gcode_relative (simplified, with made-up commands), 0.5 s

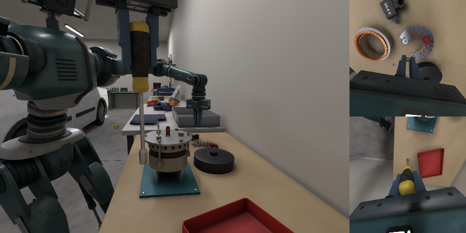R 468 -261 364, 0 2 -100, 75 66 1, 29. L 502 315 130, -1 0 -100, 96 -27 -1, 10. Base. Camera 588 -521 327, -23 95 -19, 97 24 0

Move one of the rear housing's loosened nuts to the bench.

T1 G91 G1 X0.0 Y0.0 Z0.0 A0.0 B0.0 C0.0 S0.0
T2 G91 G1 X47.9 Y103.1 Z-68.9 A0.0 B0.0 C0.0 S0.3
